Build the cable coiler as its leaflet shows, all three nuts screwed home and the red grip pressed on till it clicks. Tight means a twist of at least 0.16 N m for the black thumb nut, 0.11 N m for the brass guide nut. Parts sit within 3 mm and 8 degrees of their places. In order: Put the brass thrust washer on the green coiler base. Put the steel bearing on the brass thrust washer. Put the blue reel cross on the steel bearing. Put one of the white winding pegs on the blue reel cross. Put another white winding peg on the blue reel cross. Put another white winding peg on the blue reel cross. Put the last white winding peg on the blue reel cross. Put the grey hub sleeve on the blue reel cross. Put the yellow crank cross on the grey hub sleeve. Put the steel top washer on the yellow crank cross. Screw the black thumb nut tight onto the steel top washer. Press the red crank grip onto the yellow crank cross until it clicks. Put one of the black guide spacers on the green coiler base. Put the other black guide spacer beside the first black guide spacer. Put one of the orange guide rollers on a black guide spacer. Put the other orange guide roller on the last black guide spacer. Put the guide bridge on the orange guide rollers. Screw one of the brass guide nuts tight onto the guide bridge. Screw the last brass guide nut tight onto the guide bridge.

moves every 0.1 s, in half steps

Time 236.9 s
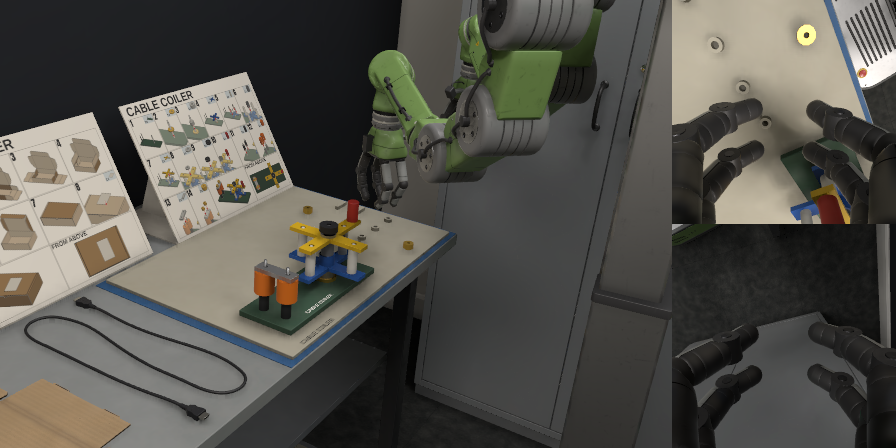C524 R591645710499600500431500573036t518474647i518526647m482527647r482474647e600605637 L536655628499600499549499413032t518524646i518476647m482477647r482524646e554603554

R618498496500532498500 L595572523
R620496489502532498500 L585564516504504498500
R619496483502530498500 L570552512504504498500
R616496476500530498500 L547536506
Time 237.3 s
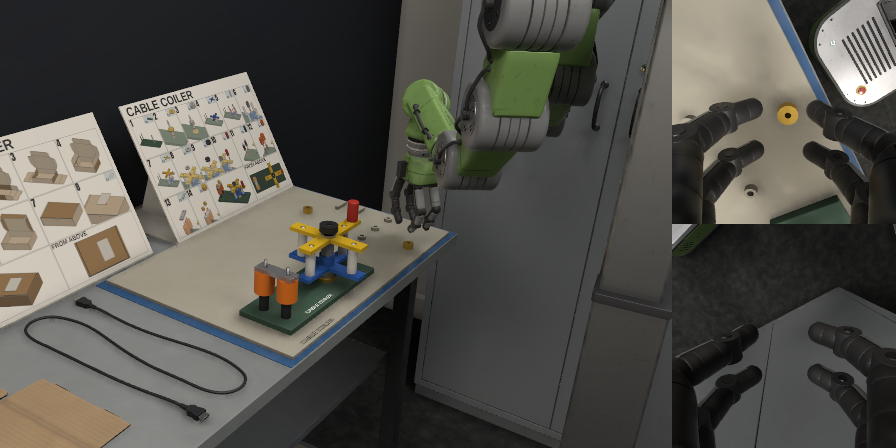C524 R617645708499600500450499587036t518474647i518526647m482526647r482474647e609606635 L553669632500600499546499411032t518524646i518476647m482477647r482524646e561606555

R611498470500532498500 L526522501502502500500
R597498468500528498500 L512508499
R579498470500522498500 L504502498
R554498477500516498500
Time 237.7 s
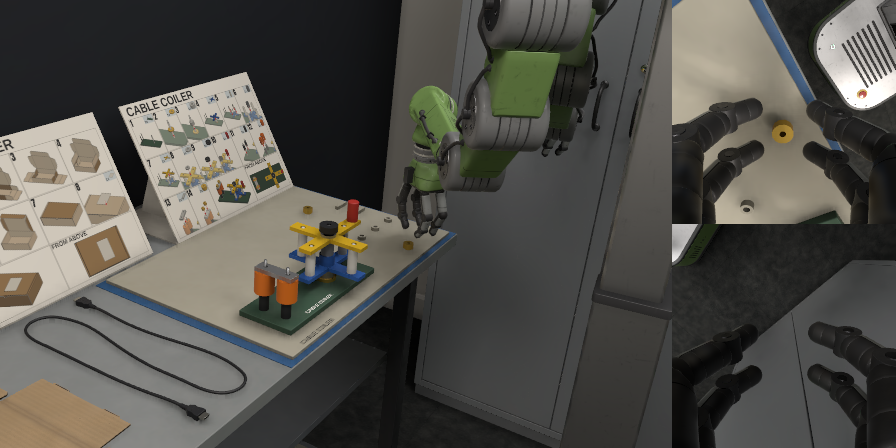C524 R637645702500600500468499595036t518474647i518526647m482526647r482474647e615606632 L556671632500600500546500411032t518524646i518476647m482477647r482524646e563607555

R532498484498510500500
R515498492
hold
hold
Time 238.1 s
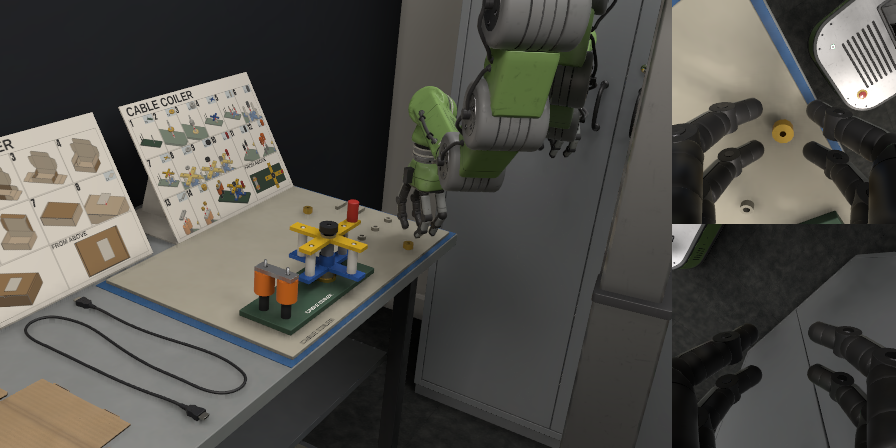C524 R640645701499600499471500596036t518474647i518526647m482526647r482474647e616606631 L556671632500600500546500411032t518524646i518476647m482477647r482524646e562607555

L500498498
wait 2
R500498496 L500500496
R499498494 L499500494
hold
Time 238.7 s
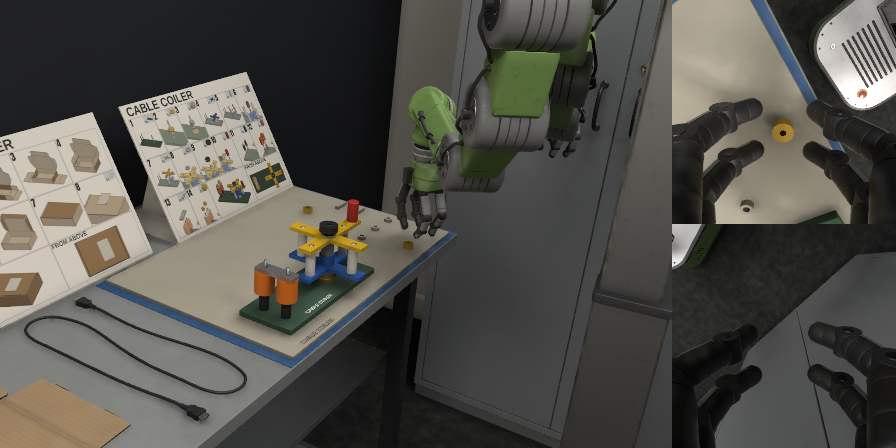C524 R639645700499600499471500596036t518474647i518526647m482526647r482474647e616606631 L555671632500600500546500411032t518524646i518476647m482477647r482524646e562607555

hold
hold
L498508498e498514502
L496520498
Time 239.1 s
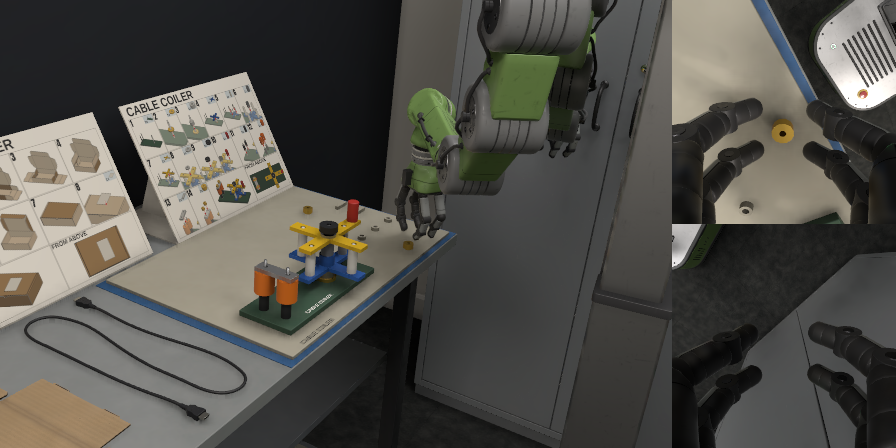C524 R639645700499600499471500596036t518474647i518526647m482526647r482474647e616606631 L555673632500600500546500411032t518524646i518476647m482477647r482524646e562608555

L498528498
L500528498
L502526496
L502514498
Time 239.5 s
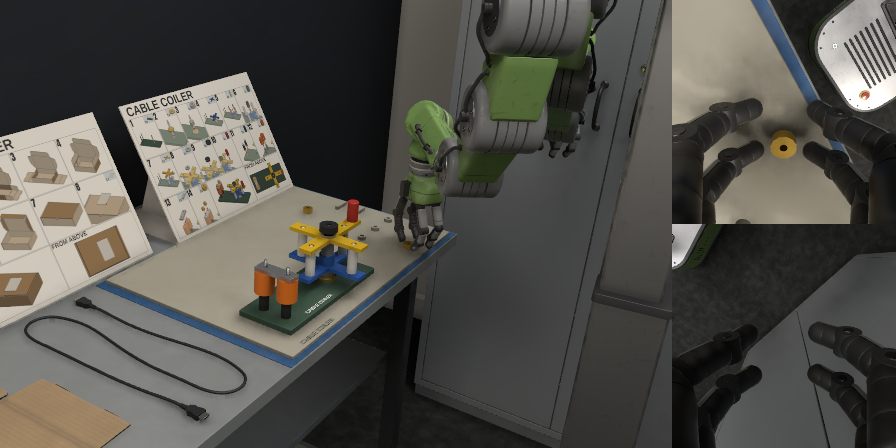C524 R639645700499600499471500596036t518474647i518526647m482526647r482474647e616607631 L555678632500600500546500411032t518524646i518476647m482477647r482524646e562609555

L502506498
hold
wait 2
Lt500495500i500506500m500505500r500495500
Lt500489500i500511500m500511500r500489500
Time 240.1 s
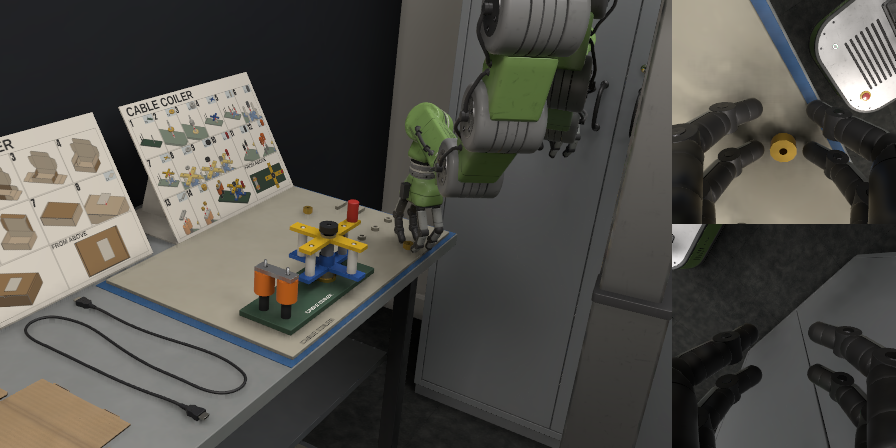C524 R639645700499600499471500596036t518474647i518526647m482526647r482474647e616607631 L555679632500600500546500411030t518523646i518477647m482477647r482523647e562610555

Lt500488500i500512500m500512500r500488500
Lt500497499i500505498m500506498r500495498
Lt500497498i500508496m500510496r500490496
Lt500494496i500513493m500517492r500484492
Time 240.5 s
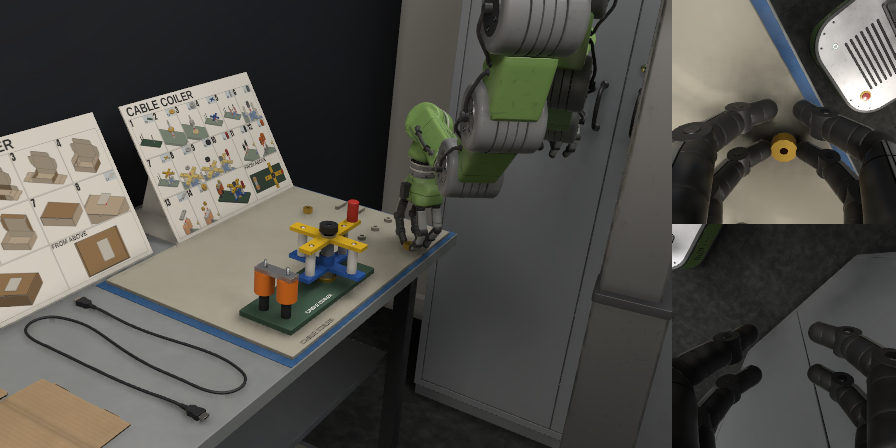C524 R639645700499600499471500596036t518474647i518526647m482526647r482474647e616607631 L555679632500600500546500411010t518513646i518488645m482483647r482517646e562610555

Lt500492496m500517492r500483492
Lr500483493
Li500504499
hold
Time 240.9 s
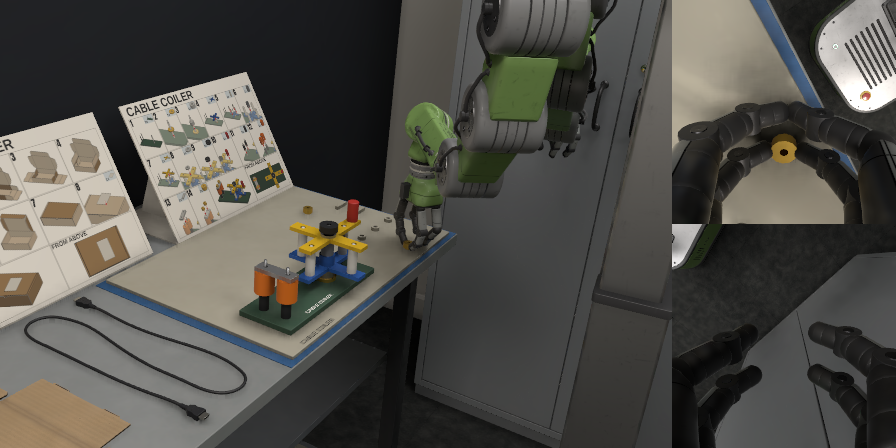C524 R639645700499600499471500596036t518474647i518526647m482526647r482474647e616607631 L555679632500600500546500411000t518508643i518496641m482484646r482516646e562610555

hold
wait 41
L500492498
L500486498
L498476496
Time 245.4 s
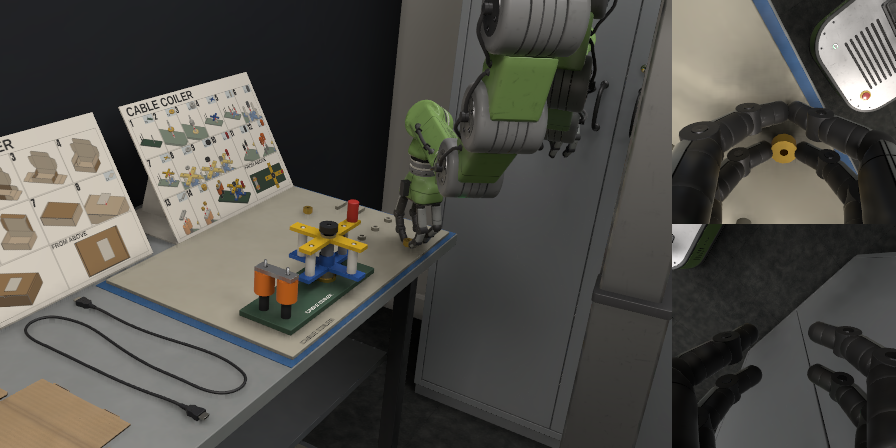C524 R639645700499600499471500596036t518474647i518526647m482526647r482474647e616607631 L555677632500600500546500411000t518508643i518496642m482484646r482516646e562609555

L493462493
L474440485500496500500
L451420476500494500500
L431412466498494500500
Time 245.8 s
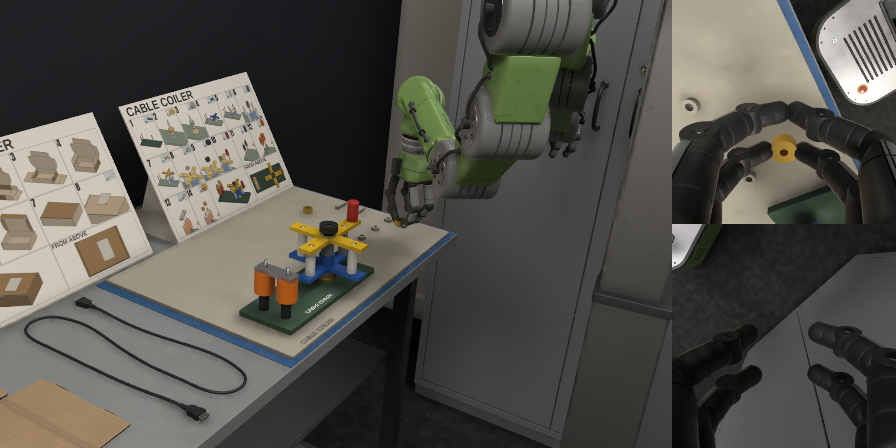C524 R639645700499600499471500596036t518474647i518526647m482526647r482474647e616607631 L547663628500600501548501412000t518509643i518496642m482484646r482516646e560609552

L420416457498494500500
L418418452498492500500
L419418449498492500500
L419424443498492500500
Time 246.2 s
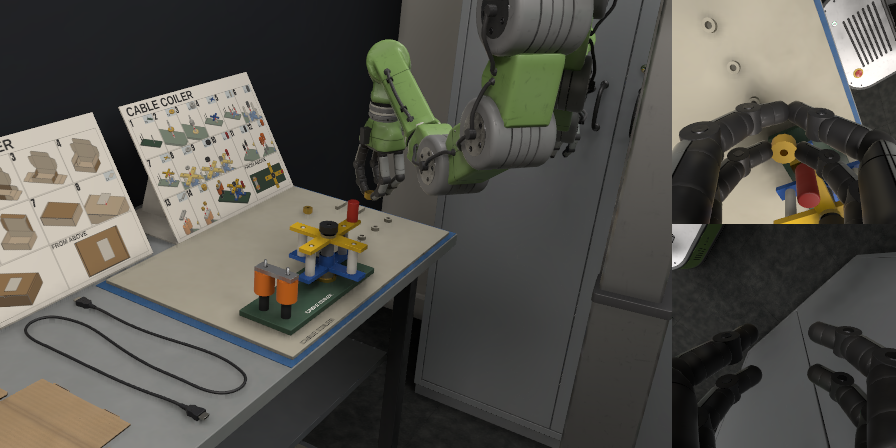C524 R639645700499600499471500596036t518474647i518526647m482526647r482474647e616607631 L529645618500600501553501415000t518509643i518496642m482484646r482516646e554606548

L418436436498490500500
L414460424496490500500
L413486414496490500500
L416504405498490500500
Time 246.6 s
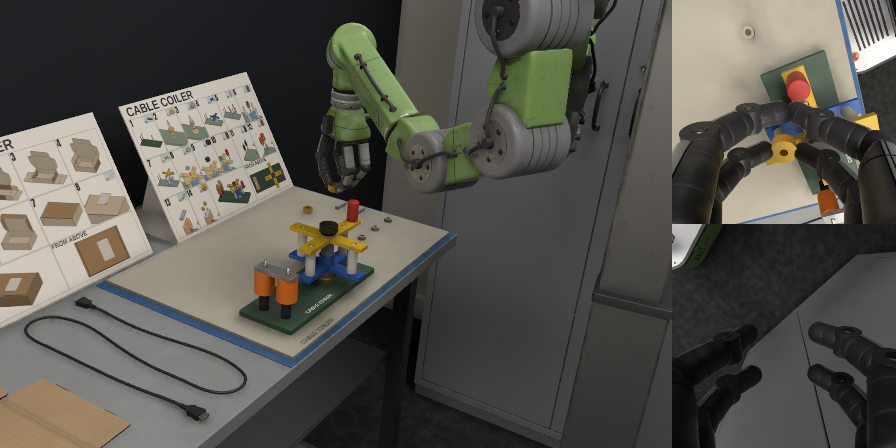C524 R639645700499600499471500596036t518474647i518526647m482526647r482474647e616607631 L510638601500600501559501419000t518509643i518496642m482484646r482516646e549602541

L421512401498490500500
L429514396498488500500
L436516391498488500500
L444516386498488502500
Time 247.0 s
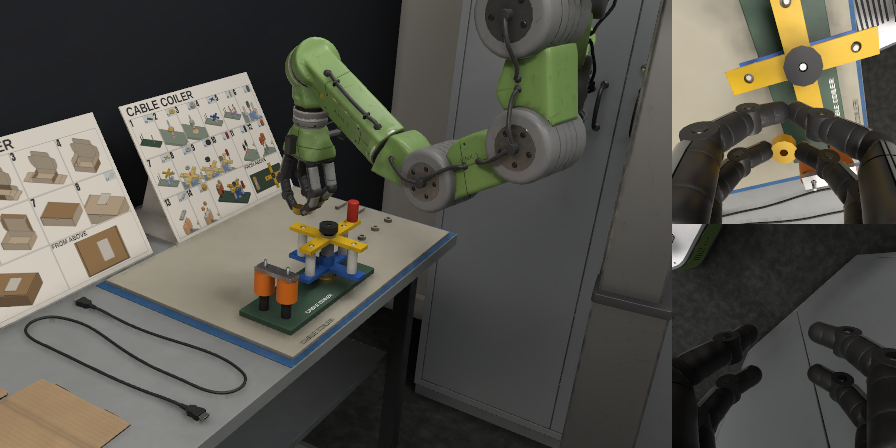C524 R639645700499600499471500596036t518474647i518526647m482526647r482474647e616607631 L495641579501600501566500425000t518509643i518496642m482484646r482516646e547604530

L451516383498488502500
L461518380498488500500
L469520381496488500500
L479520394496490500500
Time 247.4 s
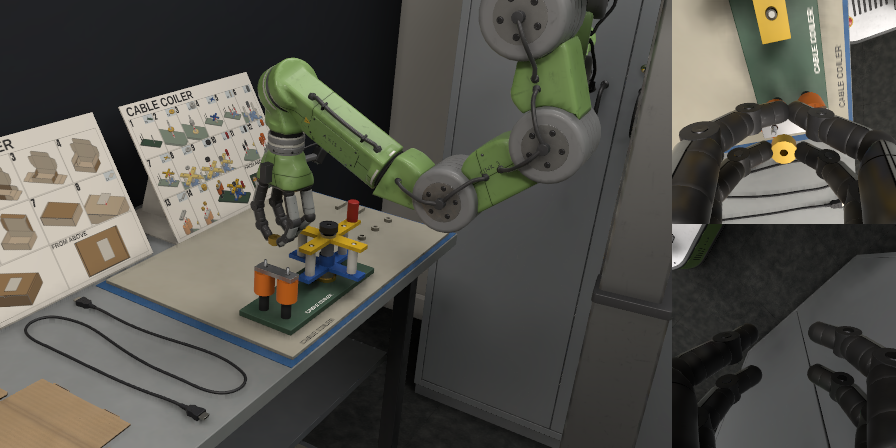C524 R639645700499600499471500596036t518474647i518526647m482526647r482474647e616607631 L487645554500600501572500431000t518509643i518496642m482484646r482516646e550607520

L487522413498492500500
L495520440498494500500
L497514462498496500500
L500508482
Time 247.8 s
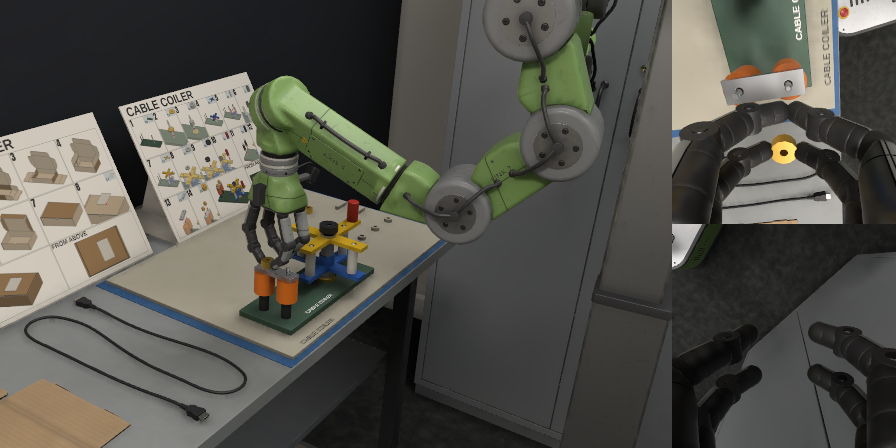C524 R639645700499600499471500596036t518474647i518526647m482526647r482474647e616607631 L486648543500600501575500433000t518509643i518496642m482485646r482516646e554609516

hold
hold
hold
hold
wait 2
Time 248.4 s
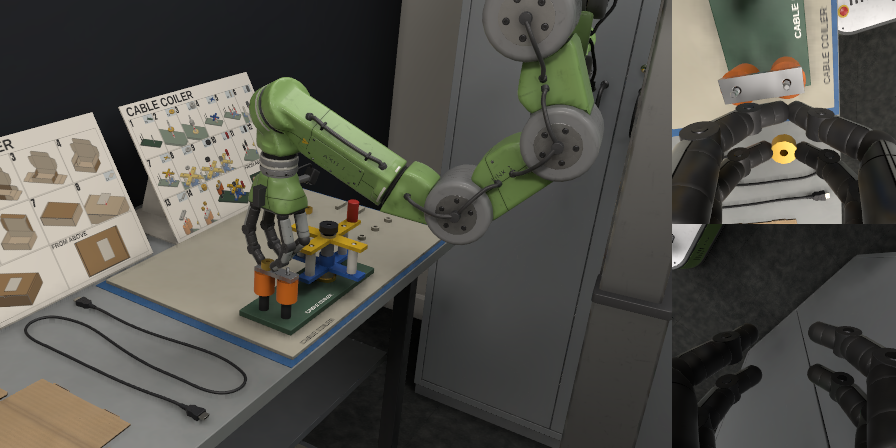C524 R639645700499600499471500596036t518474647i518526647m482526647r482474647e616607631 L486649543500600500575500433000t518509643i518496642m482484646r482516646e554609516

L532498530e518498500
L557498557e530498498
L543502541e522502497
L518506514e508506499
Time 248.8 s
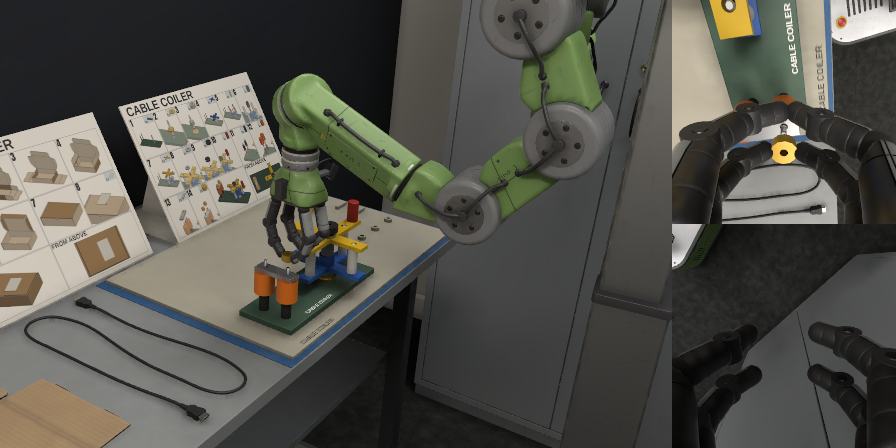C524 R639645700499600499471500596036t518474647i518526647m482526647r482474647e616607631 L494649551500600500575500433000t518509643i518496642m482485646r482516646e558609516

L502510500e502504500
L498512496
L500510496
L502508498
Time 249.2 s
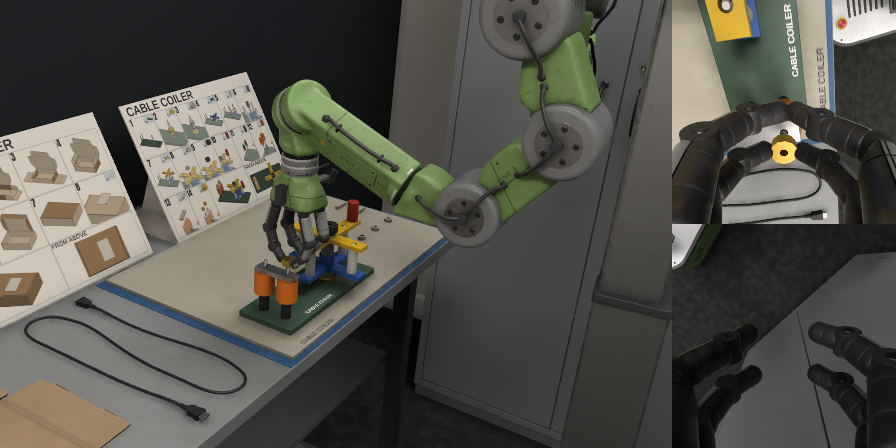C524 R639645700499600499471500596036t518474647i518526647m482526647r482474647e616607631 L494651551500600500575500434000t518509643i518496642m482485646r482516646e558610516

L502510498
L502510498
L502510498
L500508498
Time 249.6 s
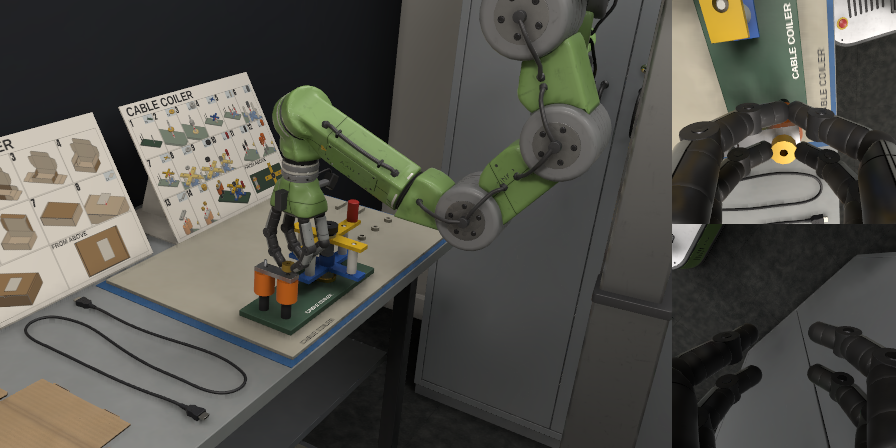C524 R639645700499600499471500596036t518474647i518526647m482526647r482474647e616607631 L494654551500600500575500433000t518509643i518496642m482484646r482516646e558611515

hold
Lm500516494
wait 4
L502502498
hold
hold
hold
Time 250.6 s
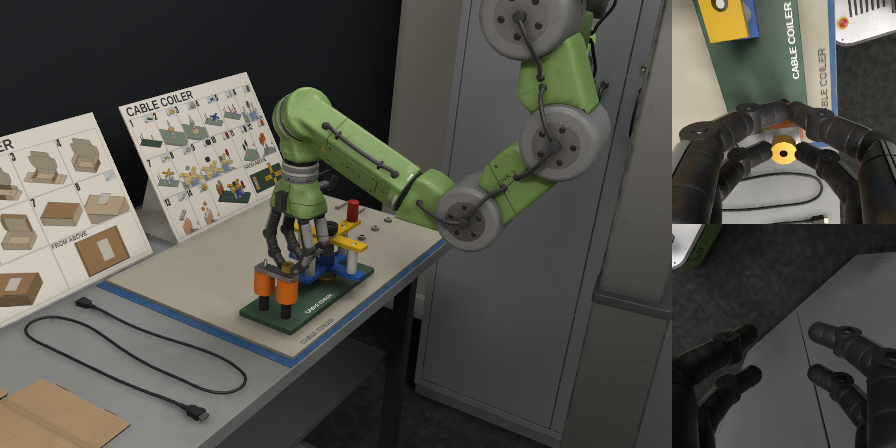C524 R639645700499600499471500596036t518474647i518526647m482526647r482474647e616607631 L494654551500600500575500433000t518509643i518496642m482484646r482516646e559612515

L503500496500510500500
L505500493500528500500
L507500489500562500500
L510500485500594500500
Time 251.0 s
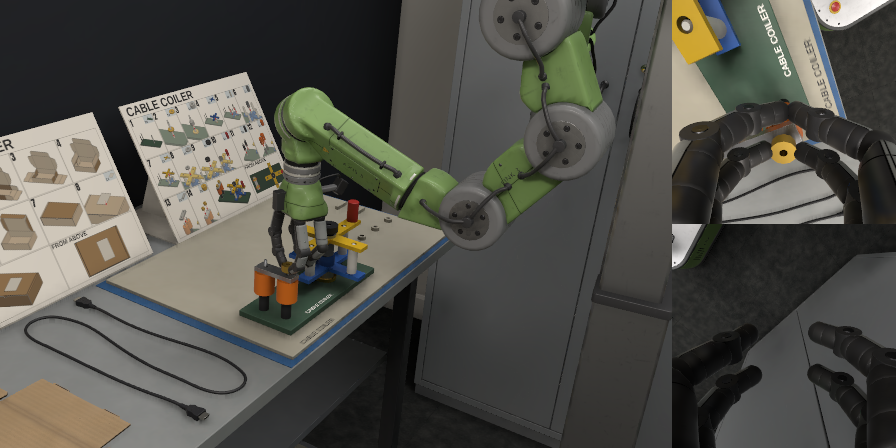C524 R639645700499600499471500596036t518474647i518526647m482526647r482474647e616607631 L495654550500600500548500412000t518509643i518496642m482484646r482516646e560611515

L508502481500608500500
L504502479500612500500
L499500478500612500500
L498500480500610500500
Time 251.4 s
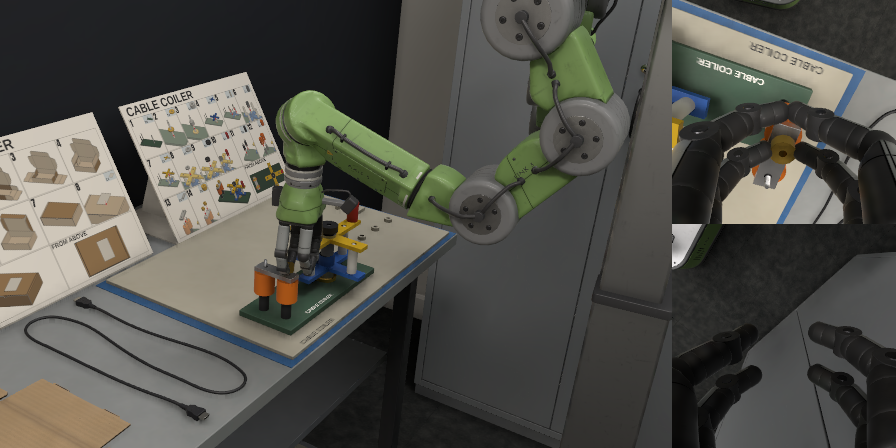C524 R639645700499600499471500596036t518474647i518526647m482526647r482474647e616607631 L495654546500600500466500406000t518509643i518496642m482484646r482515646e562608513

L494500481500612500500
L490502483500612500500
Re500502500 L486502486500610502500e496476500
L484500488500610502500
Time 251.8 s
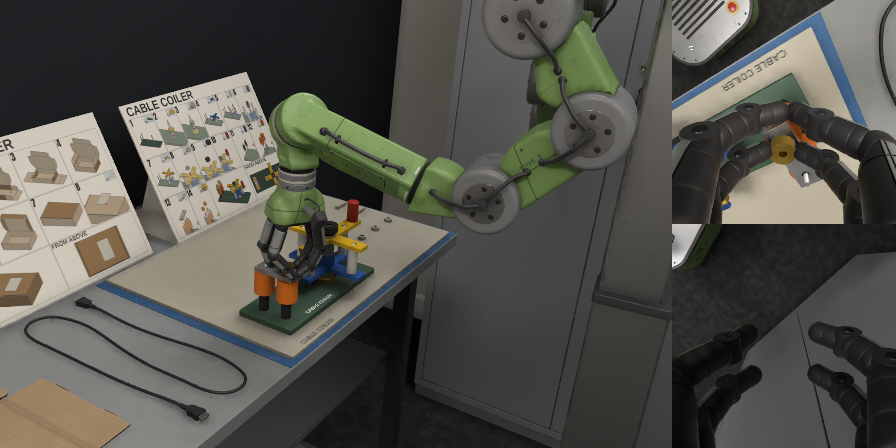C524 R639645700499600500471500596036t518474647i518526647m482526647r482474647e616607631 L493654544500600501407500463000t518509643i518496642m482484646r482515646e562603513

L483500492498610502500
L483500496498612502500
L484500500500612500500
L484502504500610500500
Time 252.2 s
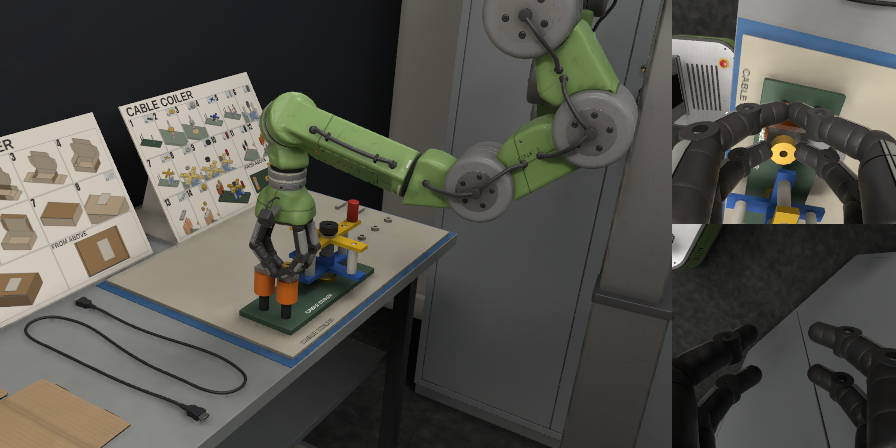C524 R639645700499600499471500596036t518474647i518526647m482526647r482474647e616607631 L489654544501600500411501545000t518509643i518496642m482484646r482516646e560599514

L487500508500610502500
L489500509500604502500
L495500505500564502500
L500500500500522502500
